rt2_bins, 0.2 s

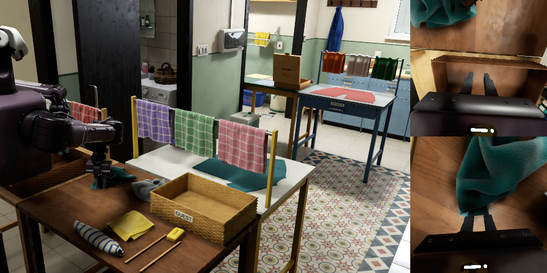R 468 110 17, 0 0 -100, 60 -80 0, 21. L 414 306 154, 0 0 -100, -100 -1 0, 24. Base. Camera -465 -1200 839, 75 57 -34, 61 -79 3

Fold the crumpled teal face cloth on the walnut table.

0 128 128 125 128 128 128 205 128 128 128 128 128 128 200 128 128 128
